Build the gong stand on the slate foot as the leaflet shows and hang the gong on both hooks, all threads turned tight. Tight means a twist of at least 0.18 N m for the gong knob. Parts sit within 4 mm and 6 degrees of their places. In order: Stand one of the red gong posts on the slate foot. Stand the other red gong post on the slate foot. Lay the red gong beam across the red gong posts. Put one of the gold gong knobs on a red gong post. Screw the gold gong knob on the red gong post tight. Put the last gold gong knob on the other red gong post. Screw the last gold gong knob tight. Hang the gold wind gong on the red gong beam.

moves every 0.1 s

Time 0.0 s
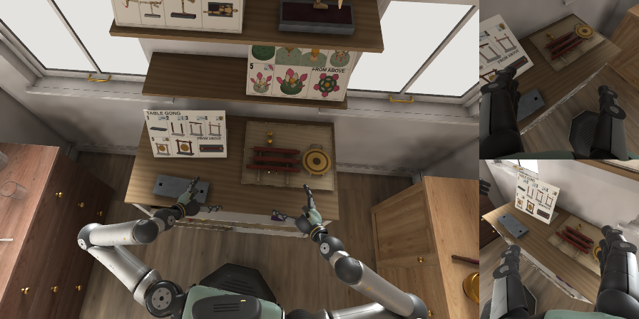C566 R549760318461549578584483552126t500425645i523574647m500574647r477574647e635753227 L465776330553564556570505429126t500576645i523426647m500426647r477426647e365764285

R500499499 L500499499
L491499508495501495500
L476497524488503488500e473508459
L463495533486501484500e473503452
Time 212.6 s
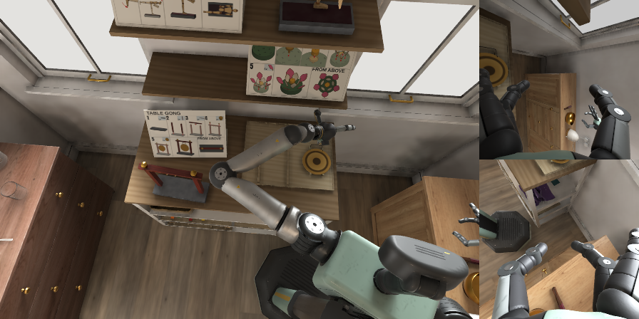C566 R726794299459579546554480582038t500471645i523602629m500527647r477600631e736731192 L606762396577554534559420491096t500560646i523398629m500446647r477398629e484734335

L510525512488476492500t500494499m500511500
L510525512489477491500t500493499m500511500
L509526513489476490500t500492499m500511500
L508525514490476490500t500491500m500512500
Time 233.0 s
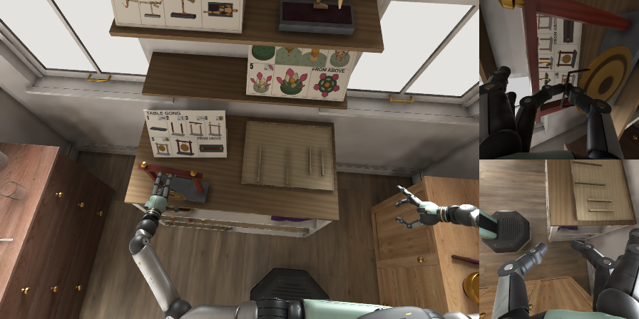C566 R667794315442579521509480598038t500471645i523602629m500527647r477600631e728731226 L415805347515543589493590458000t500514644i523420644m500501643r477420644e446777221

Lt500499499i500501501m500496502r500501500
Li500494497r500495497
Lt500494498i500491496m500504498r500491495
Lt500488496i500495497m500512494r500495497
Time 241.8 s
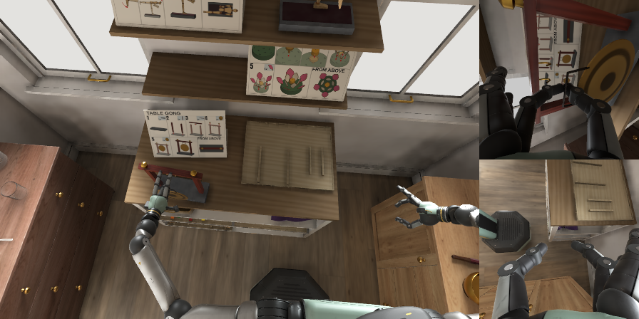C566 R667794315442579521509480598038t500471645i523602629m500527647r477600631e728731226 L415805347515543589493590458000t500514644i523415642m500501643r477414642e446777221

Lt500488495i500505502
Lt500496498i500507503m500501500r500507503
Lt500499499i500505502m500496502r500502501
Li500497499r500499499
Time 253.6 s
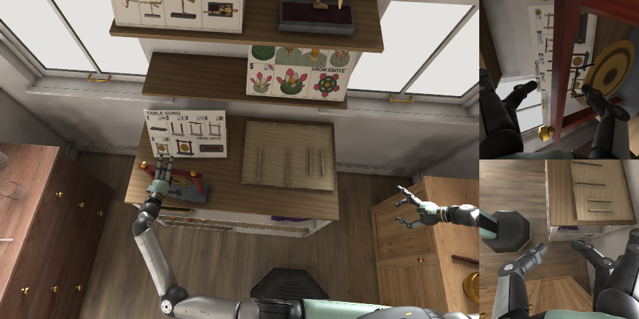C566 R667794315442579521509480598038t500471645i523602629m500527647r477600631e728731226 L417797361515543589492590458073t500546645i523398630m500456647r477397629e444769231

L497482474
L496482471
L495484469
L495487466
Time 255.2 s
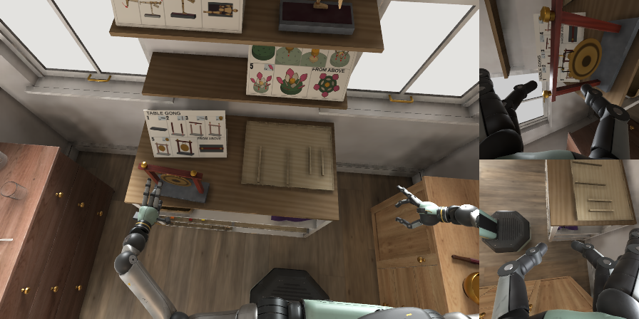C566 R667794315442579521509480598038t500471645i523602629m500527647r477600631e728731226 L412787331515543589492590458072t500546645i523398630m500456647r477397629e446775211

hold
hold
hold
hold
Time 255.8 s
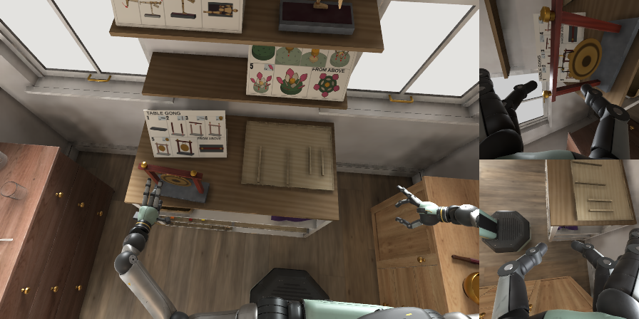C566 R667794315442579521509480598038t500471645i523602629m500527647r477600631e728731226 L412787331515543589492590458072t500546645i523398630m500456647r477397629e446775211

done
